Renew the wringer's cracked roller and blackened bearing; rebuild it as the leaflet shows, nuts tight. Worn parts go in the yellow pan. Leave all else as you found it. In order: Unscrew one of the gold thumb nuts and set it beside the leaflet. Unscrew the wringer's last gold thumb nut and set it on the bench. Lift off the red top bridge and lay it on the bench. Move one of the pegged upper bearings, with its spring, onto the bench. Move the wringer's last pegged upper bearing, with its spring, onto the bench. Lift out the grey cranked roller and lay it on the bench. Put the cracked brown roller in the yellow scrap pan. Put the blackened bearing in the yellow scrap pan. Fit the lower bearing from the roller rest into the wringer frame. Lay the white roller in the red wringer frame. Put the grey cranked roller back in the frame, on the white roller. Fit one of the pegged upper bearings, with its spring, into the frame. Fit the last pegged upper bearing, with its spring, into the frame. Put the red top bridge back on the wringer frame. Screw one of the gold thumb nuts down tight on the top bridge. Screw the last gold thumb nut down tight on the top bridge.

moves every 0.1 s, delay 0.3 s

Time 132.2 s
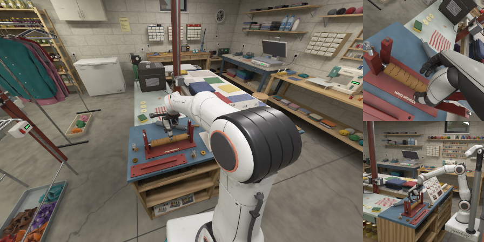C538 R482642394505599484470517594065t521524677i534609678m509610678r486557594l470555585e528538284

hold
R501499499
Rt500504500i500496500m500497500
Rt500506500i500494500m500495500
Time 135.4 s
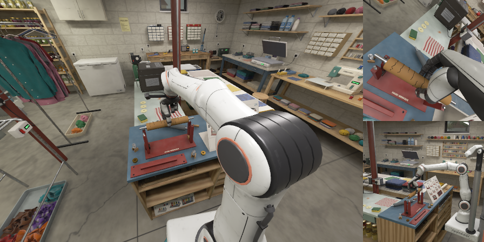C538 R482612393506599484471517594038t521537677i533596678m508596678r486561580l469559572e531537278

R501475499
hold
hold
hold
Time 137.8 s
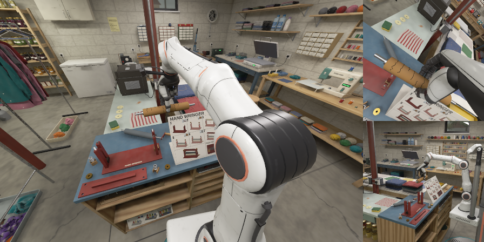C538 R482590393506598483470518594038t521537677i533596678m508596678r485561579l469559572e530537279

hold
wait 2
R517499508501500500500
R534502517502500501500
R548505525502500501500
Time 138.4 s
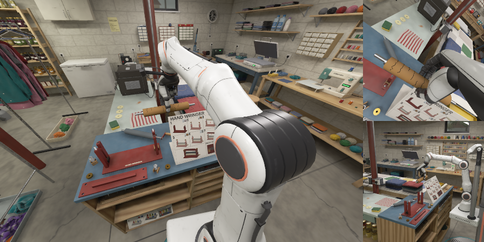C538 R482590393506598483471518594038t521537677i533596678m508596678r485561579l469559572e530537280

R555506529502501501500
R558506531503501501500
R558505530504500501500
R558506530504500501500
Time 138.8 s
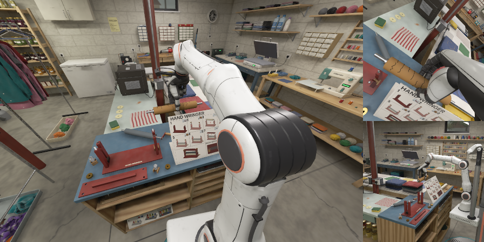C538 R497592402505599485470515594038t521537677i533596678m508596678r485561579l469559572e531538281

R558507530504501501500
R558508529504501500500
R557509527503501500500
R559510525504501500500
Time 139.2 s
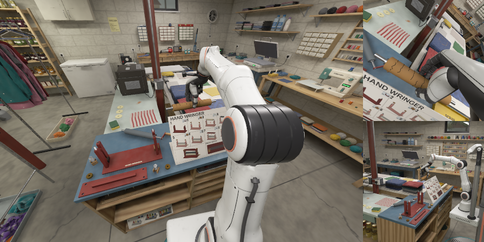C538 R523596416503599490470511595038t521537677i533596678m508596678r485561579l469559572e535539289

R559512523504500501500
R559514521504500501500
R559516520504501500500
R559517517504501500500
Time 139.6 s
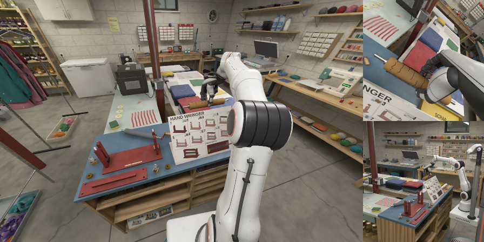C538 R548602429502600494470506595038t521537677i533596678m508596678r485561579l469559572e542544300

R560518515504501500500
R559521513504501501500
R558522511504501501500
R558523510
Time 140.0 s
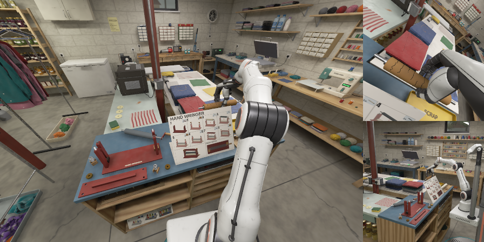C538 R575610438500600498471502596038t521537677i533596678m508596678r485561579l469559572e552551311

R558523509503500500500
R556523509504500501500
R555522508504501501500
R549524507504501500500
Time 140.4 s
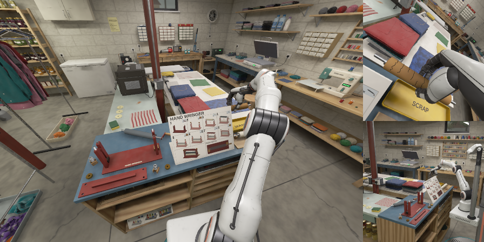C538 R601622443498600502471498596038t521537677i533596678m508596678r485561579l469559572e565562320

R540527506503501500500
R524531503503501500500
R508532501503500500500
R499518499
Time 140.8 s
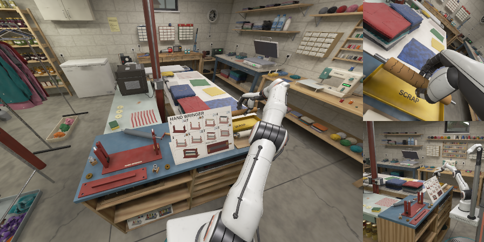C538 R624634447497600507471493596038t521537677i533595678m508596678r485561579l469559572e579582328

hold
hold
R498495499
hold
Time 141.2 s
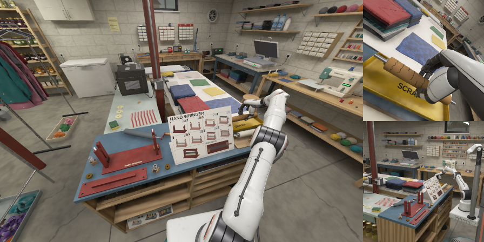C538 R628646448496600509471490595038t521537677i533595678m508596678r485561579l469559572e583588329

hold
R498496498
R497496498
R497496499
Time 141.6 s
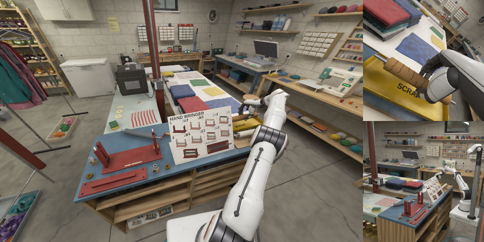C538 R628645448496599509472490595038t521537677i533595678m508596678r485561579l469559572e583588329

hold
hold
hold
R497507497
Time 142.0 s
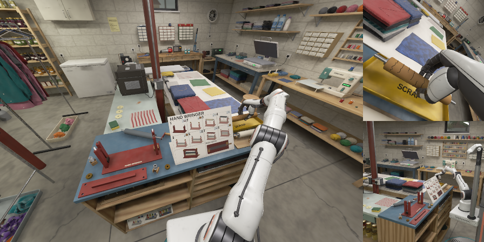C538 R628645448497599510472490595038t521537677i533595678m508596678r485561579l469559572e583587329

R496518496
R497525497
R499522499
R499517499
R499511498
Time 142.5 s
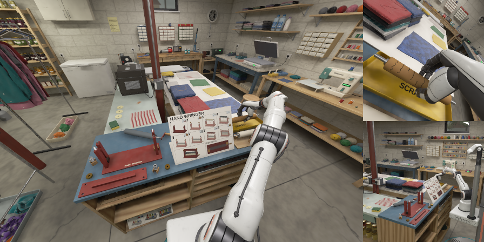C538 R627650448496600509471490595038t521537677i533595678m508596678r485561579l469559572e582586328

R499504498
R499501499t503531491i499484496m500486495
Rt501511498i500494499m500495499
Rt500499500i500501500m500501500
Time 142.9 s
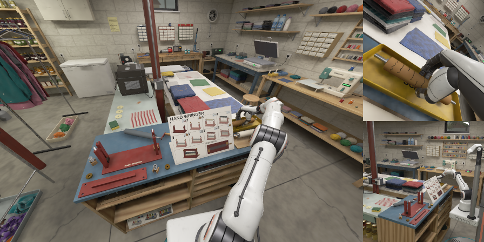C538 R627660448496599509471490595038t521537677i533595678m508596678r485561579l469559572e583587329

R499498498t500499500i499501500
Rt500499500i499502500m500502500
Rt500499500i500502500m500502500
Rt500495500i500505500m500505500r500499502l500499502
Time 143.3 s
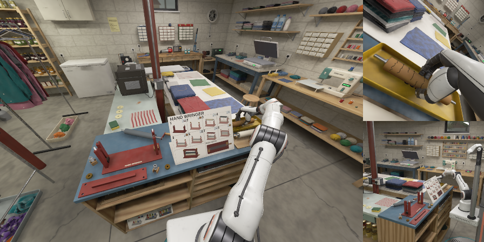C538 R627660448497599510472490595041t521535677i534596679m508597678r485561579l469559572e583587329

Rt500494500i500506500m500506500r500500505
Rt501496500m500504500r500499506l501497507
Rr500499504l501499504
Rr501496506l501498507
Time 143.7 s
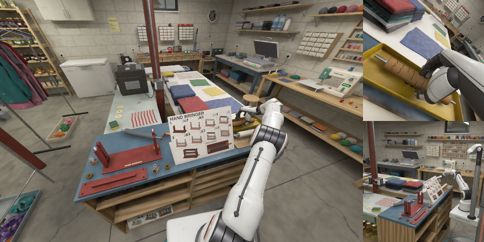C538 R627660448497599510471490595047t521532677i533600679m508600678r485561580l469559573e583587329

Rr501497505l501499506
Rm501500500r500498505l501498504
Rl501500502
Rr500500503
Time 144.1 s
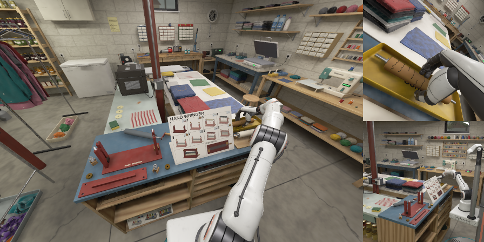C538 R627660448496599510471490595055t521529677i533604679m508604678r486559587l469556579e583587329

Rt500501500
hold
Rm500501500
hold
hold
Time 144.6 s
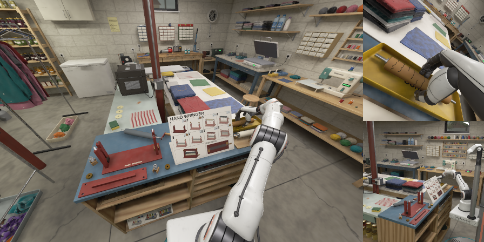C538 R627660448496599510471490595054t521529677i533604679m509604678r486557594l470555584e583587329

R500498499
Rm499501500
R500499499
Rm500499500
hold
R499492499
R499480499
R499471499
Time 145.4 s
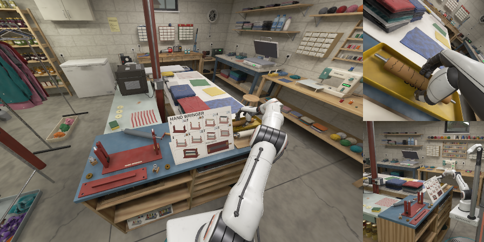C538 R627660448496599510471490595054t521529677i533604679m509604678r486557594l470555584e583587329

R499470498
R499477499
R499489499
R499498499
